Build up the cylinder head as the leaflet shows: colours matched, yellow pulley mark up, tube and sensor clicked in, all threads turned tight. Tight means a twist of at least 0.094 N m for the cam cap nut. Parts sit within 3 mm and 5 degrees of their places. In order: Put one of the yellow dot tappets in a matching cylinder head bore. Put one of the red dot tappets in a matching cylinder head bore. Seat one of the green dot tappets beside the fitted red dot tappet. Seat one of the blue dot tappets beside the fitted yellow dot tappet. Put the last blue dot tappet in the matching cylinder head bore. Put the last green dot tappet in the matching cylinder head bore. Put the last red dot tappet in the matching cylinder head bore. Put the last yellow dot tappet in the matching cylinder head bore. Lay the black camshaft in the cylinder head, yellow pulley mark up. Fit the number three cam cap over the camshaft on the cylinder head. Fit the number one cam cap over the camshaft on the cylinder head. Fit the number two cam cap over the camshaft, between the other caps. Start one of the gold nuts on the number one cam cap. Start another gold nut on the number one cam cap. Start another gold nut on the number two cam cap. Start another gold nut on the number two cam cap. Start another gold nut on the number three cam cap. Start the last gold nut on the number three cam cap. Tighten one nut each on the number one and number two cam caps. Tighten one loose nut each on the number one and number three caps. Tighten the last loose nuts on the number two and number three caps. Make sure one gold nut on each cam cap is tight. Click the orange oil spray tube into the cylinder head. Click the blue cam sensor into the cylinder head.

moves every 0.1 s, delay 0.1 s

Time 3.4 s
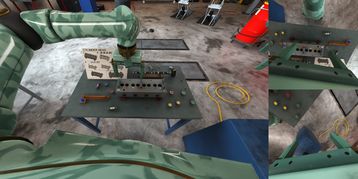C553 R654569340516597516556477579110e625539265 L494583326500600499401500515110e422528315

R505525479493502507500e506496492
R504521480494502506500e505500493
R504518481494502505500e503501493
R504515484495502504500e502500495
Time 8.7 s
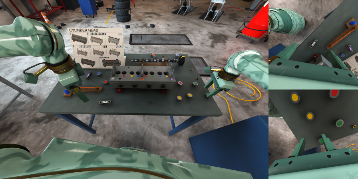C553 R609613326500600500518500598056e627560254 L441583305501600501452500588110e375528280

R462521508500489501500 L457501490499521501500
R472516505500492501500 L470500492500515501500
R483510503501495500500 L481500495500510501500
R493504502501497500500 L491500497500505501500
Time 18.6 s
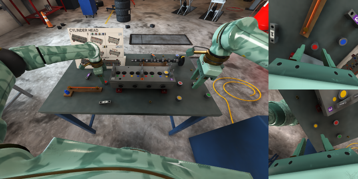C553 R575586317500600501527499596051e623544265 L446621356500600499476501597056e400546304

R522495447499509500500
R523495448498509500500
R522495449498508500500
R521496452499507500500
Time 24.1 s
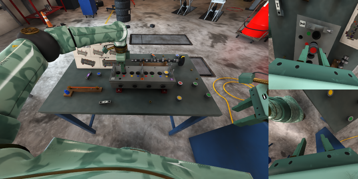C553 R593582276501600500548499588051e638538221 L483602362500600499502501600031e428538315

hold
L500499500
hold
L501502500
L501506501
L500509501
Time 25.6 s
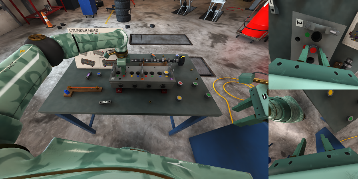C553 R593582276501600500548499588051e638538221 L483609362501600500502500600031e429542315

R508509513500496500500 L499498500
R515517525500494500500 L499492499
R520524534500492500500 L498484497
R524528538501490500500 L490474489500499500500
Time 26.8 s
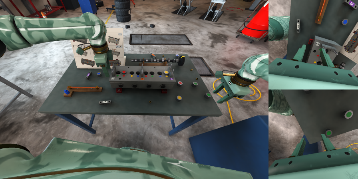C553 R617610315500600499515501599056e632551246 L461590340501600501494499600050e399528303

R521524534502491500500 L462494460499496500500
R516516525501494499500 L463493460499496501500
R510510517501496499500 L462494460498496501500
R505504508 L462494460499496500500
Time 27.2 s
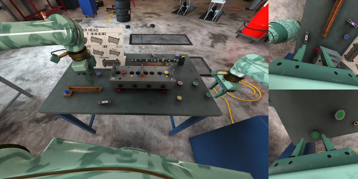C553 R625619328499600499504501600056e626557257 L448587326501600501489499599050e382527288

L463494460499497500500
R500499500 L466494463499497501500
L470496468499497501500
L477497476499497500500
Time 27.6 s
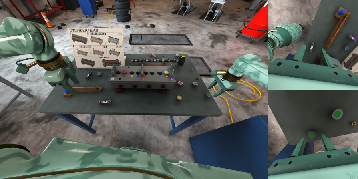C553 R627621331500600500502500600056e625558259 L431584309501600501483499599050e369532270

L485498485
L493499492
hold
hold
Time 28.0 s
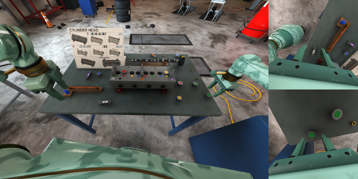C553 R627621331500600500502500600056e624558259 L424583302501600500481500598050e365536259

hold
R499504499
R499508498
R499514497
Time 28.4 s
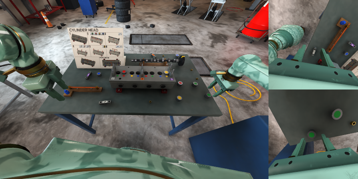C553 R627621331500600500502500600056e624558259 L424583301501600500481500598050e365536259

R499516497
R498514497
R498510498 L500499500
hold
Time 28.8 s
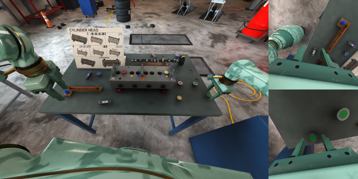C553 R627627330500600500502500600056e624561259 L424583301501600500481500598050e365536259

hold
hold
R500499500500500500460
R500500500500500500460
R500500500500500500460
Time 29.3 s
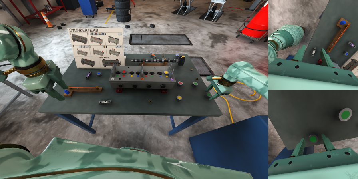C553 R626629330500600500502500600056e624561259 L424583301501600500481500598050e365536259

R500500499500500500468
hold
hold
R500495500
R500487500
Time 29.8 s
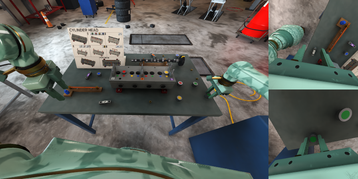C553 R626629330500600500502500600031e624561259 L424583301501600500481500598050e365536259

R500472500
R500457499
R500448500
R500448500
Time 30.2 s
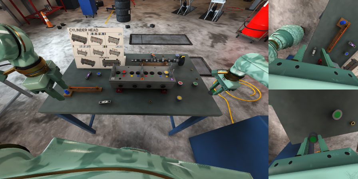C553 R626615330501600501502499600031e626557258 L424583301501600500481500598050e365536259

R500456500
R500469500
R500483500
hold
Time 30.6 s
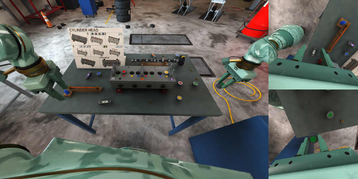C553 R626600330500600500502500600031e627550258 L424583301501600500481500598050e365536259

hold
hold
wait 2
B502498504
B505494511
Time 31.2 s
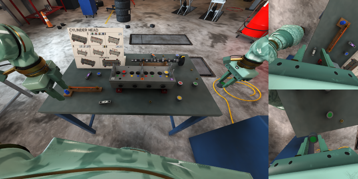C553 R626599330500600500502500600031e627549258 L424583301501600500481500598050e365536259

B510489520
B514484528
B518480535
B521476541
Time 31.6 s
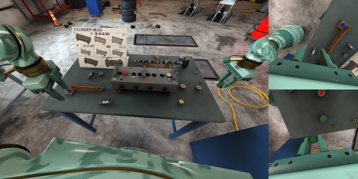C553 R626599330500600500502500600031e627549255 L424583301501600500481500598050e364536260

B524473548
B526471553
B528469557
B530467560
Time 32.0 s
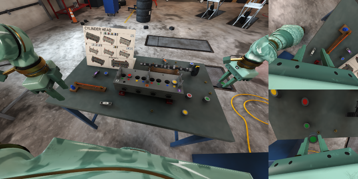C553 R626599330500600500502500600031e626549254 L424583301501600500481500598050e364536261

B532466562
B532466562
B532466561
B530467559
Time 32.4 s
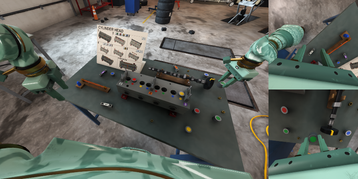C553 R626599330500600500502500600031e626549254 L424583301501600500481500598050e364536261

B528469556
B526471553
B524473548
B521476542
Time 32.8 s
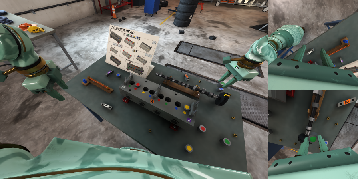C553 R626599330500600500502500600031e627549258 L424583301501600500481500598050e365536259

B518480535
B514484528
B509489519
B505494511
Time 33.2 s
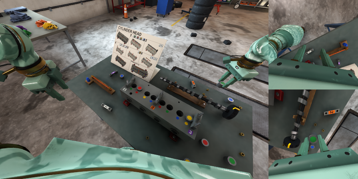C553 R626599330500600500502500600031e627549258 L424583301501600500481500598050e365536259

hold
hold
hold
hold
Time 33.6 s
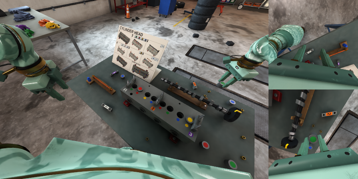C553 R626599330500600500502500600031e627549258 L424583301501600500481500598050e365536259

R492499500500501500500
R480497500500503500500
R465495500500505500500
R453494500500507500500
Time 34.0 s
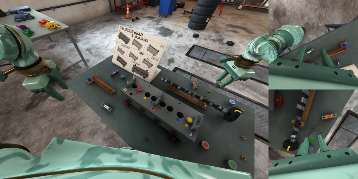C553 R621598330500600501505499600031e627549258 L424583301501600500481500598050e365536259

R447494500499508500500
R443493500499509500500
R443493500500509500500
R444493500500508500500
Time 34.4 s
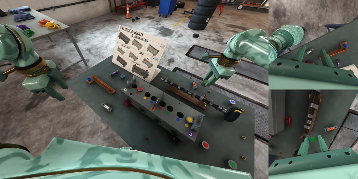C553 R599596330501600500517500599031e625548262 L424583301501600500481500598050e365536259

R444494500499508500500
R444493500500509500500
R444493500500509500500
R444493500500508501500
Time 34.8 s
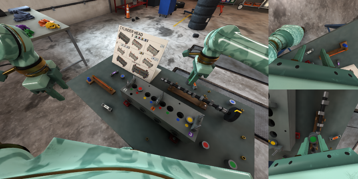C553 R575594331501600500529499596031e618545271 L424583301501600500481500598050e365536259

R443493500500508501500
R444493500500509500500
R445494500500509500500
R444493501500509500500
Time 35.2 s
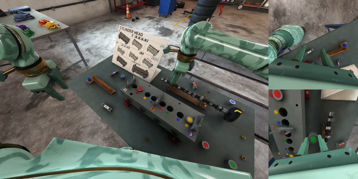C553 R552591331501600500541499591031e607541282 L424583301501600500481500598050e365536259

R443493501500508500500
R444493500500508500500
R444493500501508500500
R444494500501509500500
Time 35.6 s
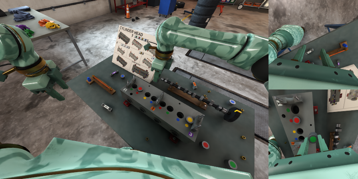C553 R531589331501600500550500586031e590537292 L424583301501600500481500598050e365536259

R445497500500509500500e452496512
R448503500500509501500e454503509
R464519500
R482534500501502501500
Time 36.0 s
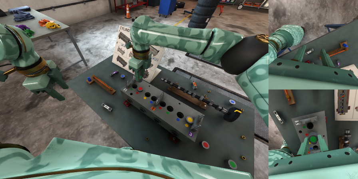C553 R506589332501600499562500578031e570535297 L424583301501600500481500598050e365536259

R495533500
R500522500
R501510500
hold
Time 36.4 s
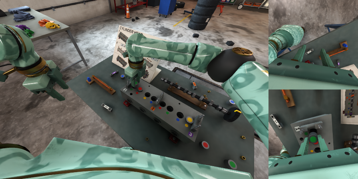C553 R503601332501600500563500578031e566543298 L424583301501600500481500598050e365536259

hold
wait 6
R498501502
R496503504501500501500
R496506504502500501500
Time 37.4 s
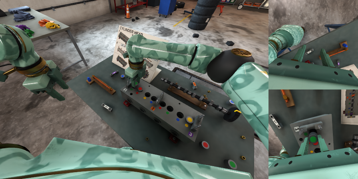C553 R503602332501600500562500578031e565543298 L424583302501600500481500598050e365536259

R497508502
R499509500
R499509500
R500508500
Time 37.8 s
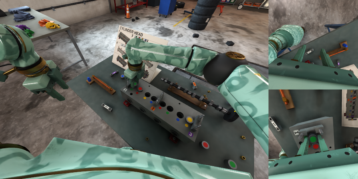C553 R501604334500600502562499578031e564546297 L424583301501600500481500598050e365536259

R500507500
R501504499
R500501499
hold
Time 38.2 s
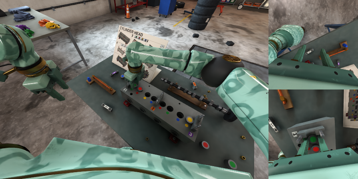C553 R501608334500600502562499578031e564548297 L424583301501600500481500598050e365536259

hold
R500500500500500500515
hold
hold
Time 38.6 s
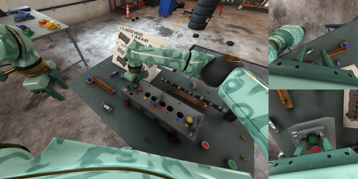C553 R501608334500600502562499578046e564548297 L424583301501600500481500598050e365536259

hold
R500495499
R500488499
R502475499
R504462499
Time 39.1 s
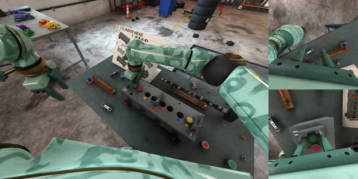C553 R501606334500600502562499578046e564546297 L424583301501600500481500598050e365536259

R515462498
R533476497
R548492495
R554502495
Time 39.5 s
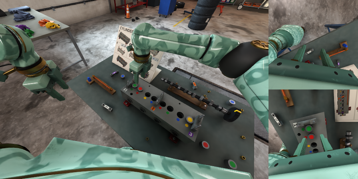C553 R511592333500600502562499578046e572538297 L424584302501600500481500598050e365536259

R555507494499500500510
R554508494
R555508494
R555508494
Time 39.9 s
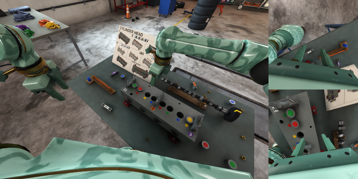C553 R530594331499600502562499578056e591539291 L424583301501600500481500598050e365536259

R555508494
R554508495
R553507495e533510473
R553507494
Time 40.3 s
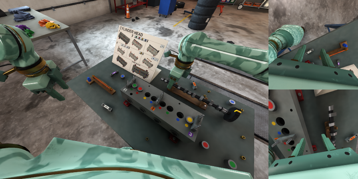C553 R553598329499600502562499578056e608542281 L424583302501600500481500598050e365536259

R554507494
R554507495
R553508495
R554508495
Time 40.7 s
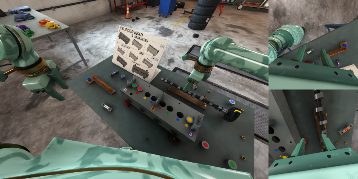C553 R578601326500600501562499578056e620545269 L424583301501600500481500598050e365536259

R554507494
R553507494
R553507495
R553507495
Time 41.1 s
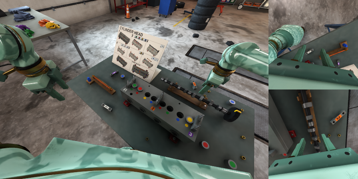C553 R600604324500600501562499578056e628547258 L424583301501600500481500598050e365536259

R553507495
R554507495
R553507494
R553507495
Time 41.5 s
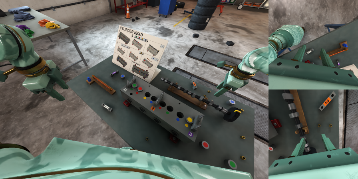C553 R623607322500600501562499578056e631548250 L424583301501600500481500598050e365536259

R553510495
R551514495
R547520495
R540523497
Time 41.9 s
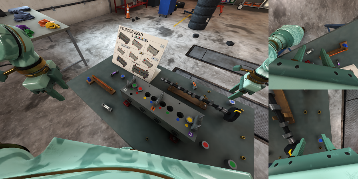C553 R645612319500600500562500578056e632550248 L424583301501600500481500598050e365536259

R531522498
R520517499
R510509500
hold
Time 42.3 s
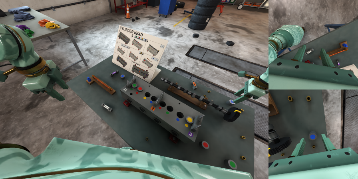C553 R656620318500600500562500578056e629554252 L424583301501600500481500598050e365536259

hold
R499500500
hold
hold
hold
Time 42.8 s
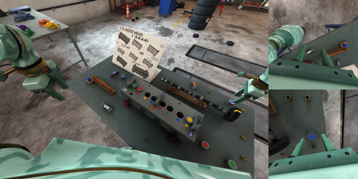C553 R657621318501600500562499578056e629554252 L424583301501600500481500598050e365536259

hold
R500504499
R500509498
R500514496
R500517496501500500500
R500515496
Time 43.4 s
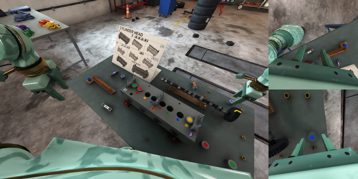C553 R657624318501600500562499578056e629556252 L424583301501600500481500598050e365536259

R500510498
R499504499
hold
hold
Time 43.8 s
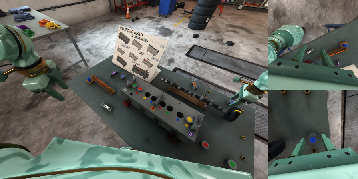C553 R657629317501600501562499578056e629557251 L424583301501600500481500598050e365536259

hold
R500500500500500500460
R500500500500500500460
R500499500500500500460
R500499499500500500468
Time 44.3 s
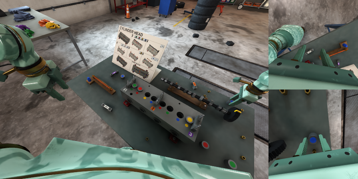C553 R657629317501600501562499578032e629557251 L424583301501600500481500598050e365536259

hold
hold
R500497500
R500493500
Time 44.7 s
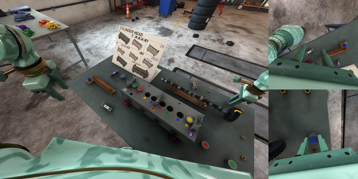C553 R657629316501600501562499578032e629557251 L424583301501600500481500598050e365536259

R500487500
R500481499
R500480499e505488498
R500484500
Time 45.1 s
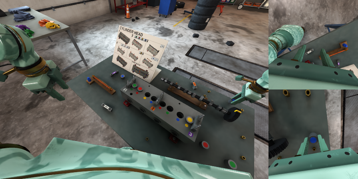C553 R657625316501600501562499578032e630556250 L424583301501600500481500598050e365536259

R500491500
hold
hold
hold
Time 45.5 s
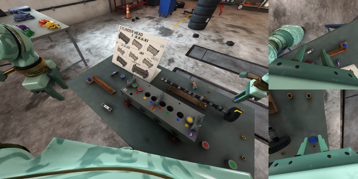C553 R657620316501600501562499578032e631552249 L424583301501600500481500598050e365536259

B500500497
B500500487
B500501472
B500501457
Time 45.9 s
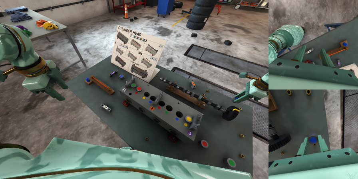C553 R657620316501600501562499578032e631553251 L424583301501600500481500598050e365536258

B500501444
B500501435
B500502428
B500502424
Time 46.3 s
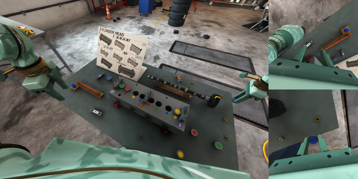C553 R657620316501600501562499578032e630553253 L424583301501600500481500598050e364536256

B500501424
B500501427
B500501434
B500501443
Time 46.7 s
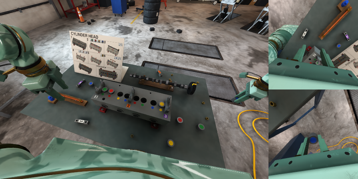C553 R657620316500600501562499578032e630553253 L424583301501600500481500598050e364536256

B500501455
B499501469
B499501485
hold
